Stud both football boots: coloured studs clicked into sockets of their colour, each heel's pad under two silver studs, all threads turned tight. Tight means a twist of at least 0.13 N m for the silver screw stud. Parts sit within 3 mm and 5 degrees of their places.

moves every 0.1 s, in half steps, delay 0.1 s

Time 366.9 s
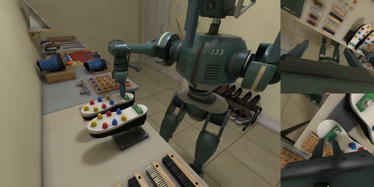C531 R477589402500600500516500401026e460548474 L533511308500600500426500568110e601481330

R500500500500394500500
R500500500500396500500e500496503
R500500500498394501500
R500500500498418501500
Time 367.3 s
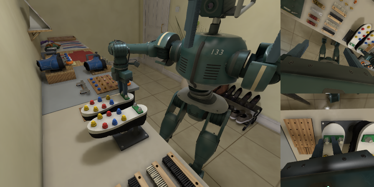C531 R477589402500600500583500444026e460548475 L533511308500600500426500568110e601480330

R500500500500462500500
hold
hold
R500500500500500500474
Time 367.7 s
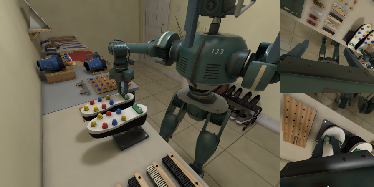C531 R477589402500600500595500468026e460548474 L533511308500600500426500568110e601480330

hold
hold
hold
R500500500500508500500
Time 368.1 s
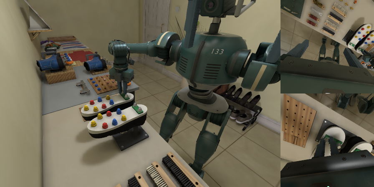C531 R477589402500600500595500468016e460548475 L533511308500600500426500568110e601480330

R500500500500546500500
R500500500500584500500
R500500500502600499500
R500500500502604499500
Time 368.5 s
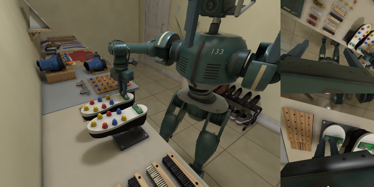C531 R477589402500600499579500439016e460548475 L533511308500600500426500568110e601480330

R502500499502606499500
R502500499500608500500e500494503
R502500499500606500500
R502500499502604499500
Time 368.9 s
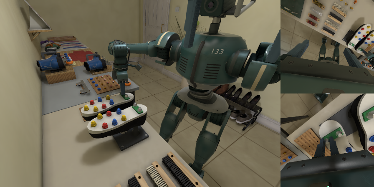C531 R477589402500600500501500400016e460548475 L533511308500600500426500568110e601480330

R502500499502606499500
R502500499500606500500
R502500499500606500500
R502500499500606500500
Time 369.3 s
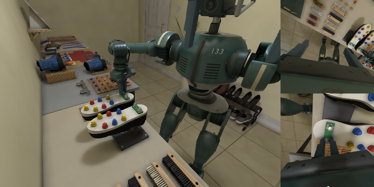C531 R477589402500600500436500423016e460548475 L533511308500600500426500568110e601480330

R502500499500606500500e499494498
R502500499502606499500
R502500499502604499500
R500500497500606500500
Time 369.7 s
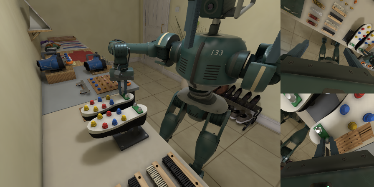C531 R477589402500600500400500503016e460548474 L533511308500600500426500568110e600481330

R500500497500608500500
R500500497500606500500
R499500498500606500500
R499500498500604500500e500494500
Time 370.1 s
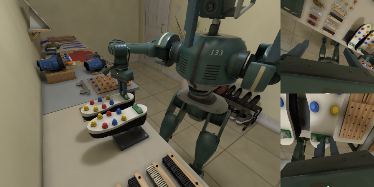C531 R477590402500600500426500568016e460548474 L533511308500600500426500568110e600481330

R499500498500606500500
R499500498500606500500
R499500498500606500500
R500500500500606500500
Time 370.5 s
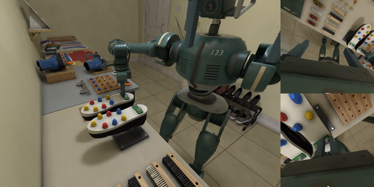C531 R477590402499600500507500600016e460548475 L533511308500600500426500568110e601481330

R500500500500606497500
R500500500500598497500
R500500500500560500500
R500500500500522500500
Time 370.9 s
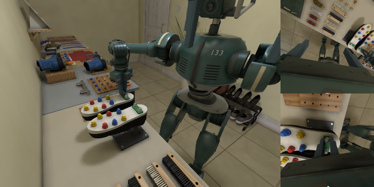C531 R477590402500600500572500569016e460548475 L533511308500600500426500568110e601481330

hold
hold
R500500500500500500510
hold
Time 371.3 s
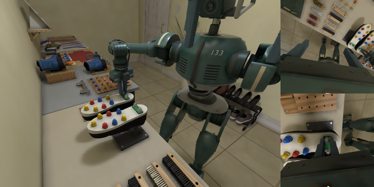C531 R477590402500600500575500566016e460548475 L533511308500600500426500568110e600481330

hold
hold
R500500500500492500500
R500500500500454500500e500494500
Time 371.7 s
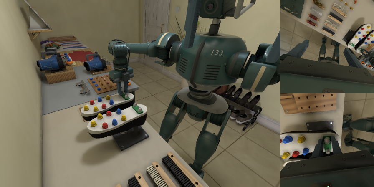C531 R477590402500600500575500566026e460548475 L533511308500600500426500568110e600481330

R500500500500416500500
R500500500500398500500
R500500500498394501500
R500500500498394501500
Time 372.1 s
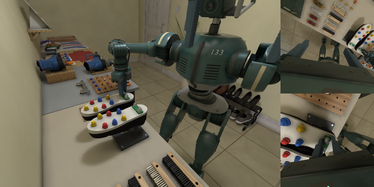C531 R477590402500600500531500595026e460547475 L533511308500600500426500568110e601481330

R500500500500394500500
R500500500500394500500e500496503
R500500500498394501500
R500500500498394501500
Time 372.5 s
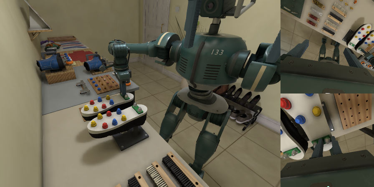C531 R477590402500600500444500583026e460547475 L533511308500600500426500568110e601480330

R500500500500396500500
R499500498500394500500
R500500500500394500500
R500500500498396501500
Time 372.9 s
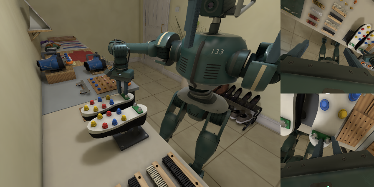C531 R477590402500600500404500527026e460548474 L533511308500600500426500568110e601480330

R500500500498394501500e500494500
R500500500500394500500
R500500500500394500500
R500500500500394500500
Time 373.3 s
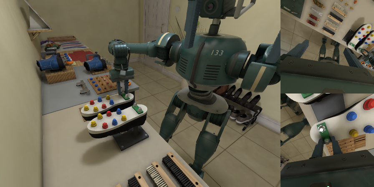C531 R477590402500600500414500449026e460548474 L533512308500600500426500568110e600481330

R500500500500394500500
R500500500500396500500
R500500500500394500500
R500500500500394500500e500494500
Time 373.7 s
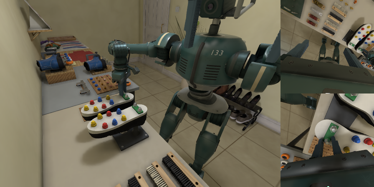C531 R477590402500600500477500403026e460549474 L533511308500600500426500568110e600481330

R500500500500396500500
R500500500498396501500
R500500500499394498500
R500500500500394500500
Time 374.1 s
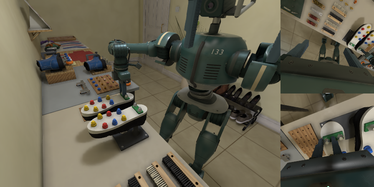C531 R477590402499600500554500416026e460548474 L533511308500600500426500568110e601480330

R500500500500400500500
R500500500500438500500
hold
hold
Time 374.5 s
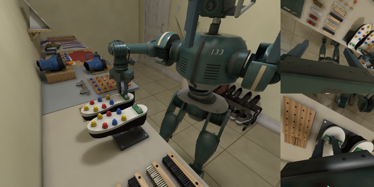C531 R477590402500600500595500468026e460549474 L533511308500600500426500568110e601480330

hold
R500500500500500500474
hold
hold
hold
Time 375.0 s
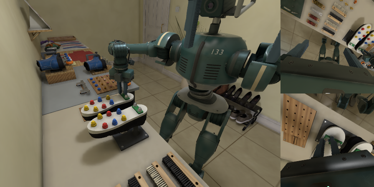C531 R477590402500600500595500468017e460549474 L533511308500600500426500568110e601480330

hold
hold
R501500502500524500500
R501500502500564500500
R501500502500590500500e501494504
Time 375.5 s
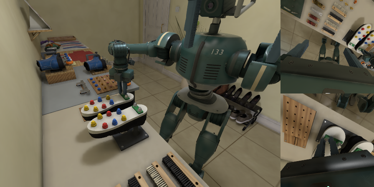C531 R477590402500600500592500461016e460549474 L533511308500600500426500568110e601480330

R501500502500598500500
R503500500500600500500
R502500499502600499500
R502500499502600499500
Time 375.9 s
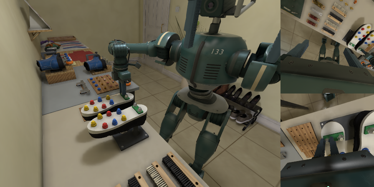C531 R477590402500600500535500406016e460548474 L533511308500600500426500568110e601480330

R502500499500600500500
R502500499500600500500
R502500499500600500500e500494503
R502500499500600500500
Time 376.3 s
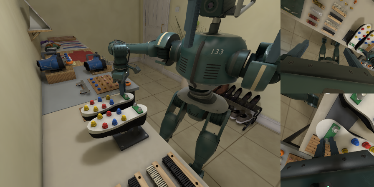C531 R477590402500600500461500408016e460548475 L533511308500600500426500568110e601480330

R502500499502600499500
R502500499502600499500
R502500499500602500500
R500500497500602500500
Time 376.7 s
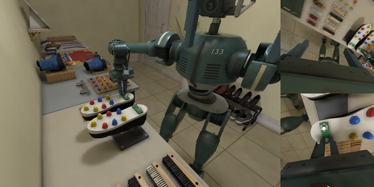C531 R477590402499600500408500461016e460548475 L533511308500600500426500568110e601480330

R500500497500600500500
R500500497500600500500
R500500497500600500500e499494498
R500500497500600500500
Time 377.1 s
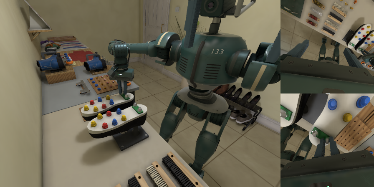C531 R477590402499600500407499536016e460548475 L533511308500600500426500568110e601481330

R500500497500600500500
R499500498500600500500
R499500498499600498500
R499500498499600498500
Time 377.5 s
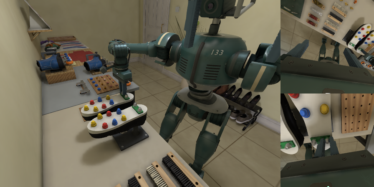C531 R477590402499600500457500590016e460548475 L533511308500600500426500568110e601481330

R499500498500600500500
R499500498500588500500
R499500498500570500500e500494500
R499500498500546500500
